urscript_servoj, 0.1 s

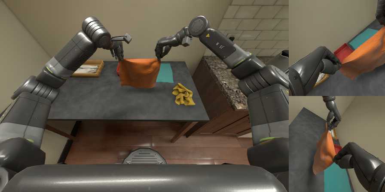R joints 83 35 -66 78 -80 61 154, 577 -84 282, 10 21 -97, 43 87 23, 0, tips 8 47 122, 21 46 124, 1 54 127, -13 47 122, -28 49 109. L joints 74 33 -55 98 44 -86 45, 580 135 281, 16 -2 -99, -98 11 -16, 0, tips 16 -39 124, 22 -50 126, 4 -47 125, -13 -47 122, -28 -49 109. Torso joints 368. Base. Head 0 53. Camera 70 0 592, 60 0 -80, 0 -100 0
servoj([1.4479, 0.6047, -1.1586, 1.3558, -1.3926, 1.0709, 2.6946]) # right
rq_move(255) # right
set_thumb([0.008, 0.047, 0.122]) # right
set_index([0.021, 0.046, 0.124]) # right
set_middle([0.001, 0.054, 0.127]) # right
set_ring([-0.013, 0.047, 0.122]) # right
set_little([-0.028, 0.049, 0.109]) # right
servoj([1.2928, 0.5697, -0.9554, 1.7169, 0.7635, -1.4960, 0.7874]) # left
rq_move(255) # left
set_thumb([0.016, -0.039, 0.124]) # left
set_index([0.022, -0.050, 0.126]) # left
set_middle([0.004, -0.047, 0.125]) # left
set_ring([-0.013, -0.047, 0.122]) # left
set_little([-0.028, -0.049, 0.109]) # left
set_torso([0.368])
set_base([0.000, 0.000, 0.0000])
set_head([0.0005, 0.9182])

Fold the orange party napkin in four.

servoj([1.4365, 0.6268, -1.1834, 1.4148, -1.4367, 1.0396, 2.7566]) # right
rq_move(254) # right
set_thumb([0.020, 0.078, 0.106]) # right
set_index([0.019, 0.029, 0.115]) # right
set_middle([0.005, 0.039, 0.119]) # right
set_ring([-0.013, 0.048, 0.122]) # right
set_little([-0.027, 0.049, 0.110]) # right
servoj([1.2667, 0.5780, -0.9646, 1.7401, 0.7560, -1.5012, 0.7996]) # left
set_thumb([0.019, -0.074, 0.106]) # left
set_index([0.019, -0.030, 0.116]) # left
set_middle([0.005, -0.038, 0.120]) # left
set_ring([-0.013, -0.047, 0.121]) # left
set_little([-0.027, -0.049, 0.109]) # left
